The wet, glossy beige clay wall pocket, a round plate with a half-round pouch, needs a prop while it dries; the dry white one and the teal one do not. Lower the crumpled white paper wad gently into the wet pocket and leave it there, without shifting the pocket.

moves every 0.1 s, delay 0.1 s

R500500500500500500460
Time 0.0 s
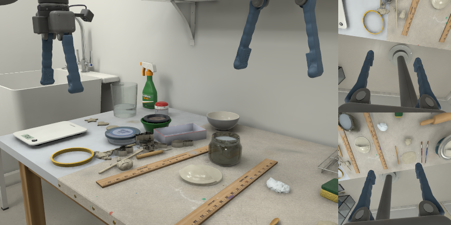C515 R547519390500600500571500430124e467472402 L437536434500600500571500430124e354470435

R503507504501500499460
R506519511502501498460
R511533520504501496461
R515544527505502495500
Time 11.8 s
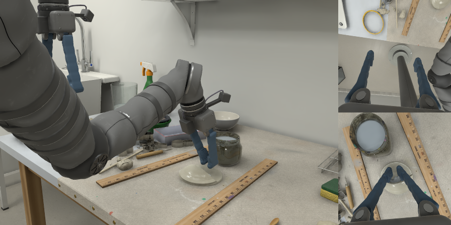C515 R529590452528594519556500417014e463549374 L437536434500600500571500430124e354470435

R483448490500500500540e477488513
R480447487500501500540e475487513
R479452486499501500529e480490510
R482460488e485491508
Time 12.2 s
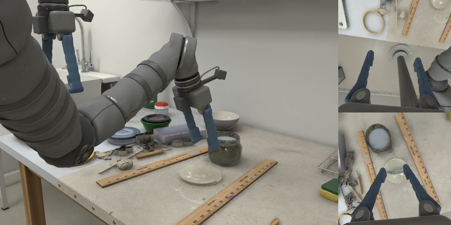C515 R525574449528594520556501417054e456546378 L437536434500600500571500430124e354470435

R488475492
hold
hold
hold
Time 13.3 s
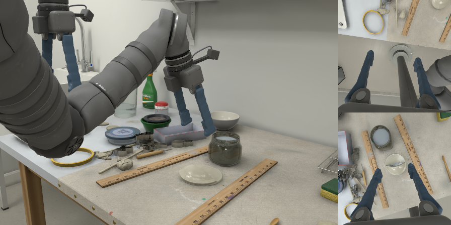C515 R520563446528594519555500417082e451543380 L437536434500600500571500430124e354470435

done
